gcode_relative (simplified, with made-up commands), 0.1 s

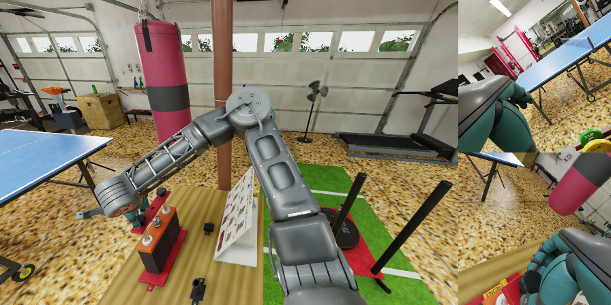R 500 -442 328, 0 0 -100, 40 -91 0, 32, tips 15 22 124, 24 68 125, 6 69 125, -10 41 58. L 499 341 366, 39 -1 -92, -92 0 -39, 96, tips 15 12 123, 21 -106 124, 4 -106 125, -13 -107 122. Base. Head -85 30. Camera 168 -90 802, 7 -86 -50, -100 -9 0

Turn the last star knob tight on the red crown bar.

T1 G91 G1 X0.0 Y0.0 Z0.0 A0.0 B0.0 C-3.0 S16.8
T1 M100 (thumb) -0.1 1.1 -0.5
T1 M100 (ring) 0.0 0.4 -0.9
